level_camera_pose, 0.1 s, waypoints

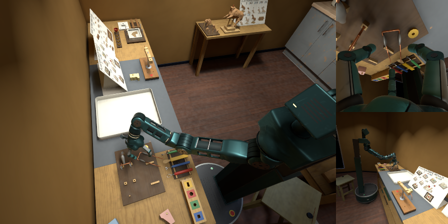R -92 958 381, 29 94 -15, 81 -16 57, 83, tips 0 -50 153, 43 25 153, -43 25 153. Base. Camera 1863, 5 82 57, 100 -6 0
R477739345529594485581484557083t500500500i500500500m500500500 B500500500

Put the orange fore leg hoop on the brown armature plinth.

R478742345529594485581484557082t500501500i499500500m501500500
